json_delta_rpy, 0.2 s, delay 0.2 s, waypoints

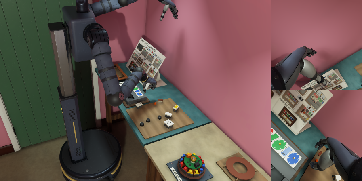R 429 -181 908, 4 1 -100, 97 25 4, 54, tips 15 12 124, 24 82 125, 6 81 126, -10 40 66, -22 39 60. L 606 -65 1372, 0 0 -100, -100 0 0, 96, tips 15 12 123, 21 -106 124, 4 -106 125, -13 -107 122, -28 -104 102. Base. Camera -242 -1384 1853, 35 74 -57, 91 -41 3

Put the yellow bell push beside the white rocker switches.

{"right": {"position": {"x": 68.0, "y": -89.2, "z": -1.7}, "rotation": {"roll": -0.2, "pitch": 1.2, "yaw": 7.5}, "thumb": {"thumb_x": 0.0, "thumb_y": -0.3, "thumb_z": 0.1}, "index": {"index_x": 0.0, "index_y": -0.2, "index_z": 0.0}, "middle": {"middle_x": 0.0, "middle_y": -0.1, "middle_z": 0.0}, "ring": {"ring_x": -0.4, "ring_y": 0.9, "ring_z": -0.5}, "little": {"little_x": 0.8, "little_y": 0.3, "little_z": -0.3}}, "left": {"position": {"x": 0.5, "y": 0.2, "z": -1.2}, "rotation": {"roll": 0.0, "pitch": 0.1, "yaw": 0.0}}, "base": {"forward": 0.0, "left": -0.1, "turn_left": 0.0}}
